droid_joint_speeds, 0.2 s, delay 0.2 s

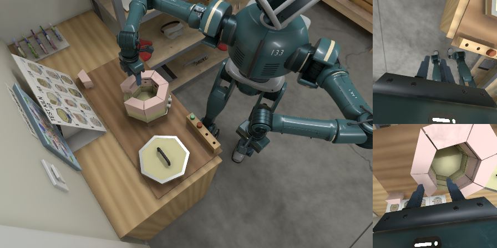R joints 70 93 -61 117 -88 94 44, 347 -439 1009, 6 -2 -100, 34 94 0, 56. L joints 107 36 -104 113 -79 81 -126, 400 113 992, 1 0 -100, -36 -93 0, 27. Torso joints 395. Base. Camera 831 69 1872, -41 -21 -89, -48 88 2

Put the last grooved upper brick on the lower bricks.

[-0.16, -0.05, -0.04, -0.74, -0.27, -0.17, 0.62, 0.49, 0.00, 0.00, 0.00, 0.00, 0.00, 0.00, 0.00, 0.76, 0.000, 0.000, 0.000, 0.00]
